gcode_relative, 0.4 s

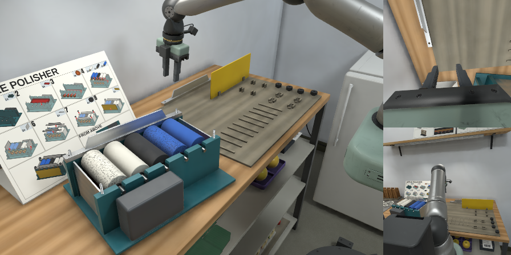R 739 159 986, 11 0 -99, -99 9 -11, 40. Base. Camera 41 946 1408, 52 -68 -52, -79 -61 0

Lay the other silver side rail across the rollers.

G91 G1 X38.7 Y-71.2 Z-30.9 A-0.4 B-2.7 C2.2 S39.7
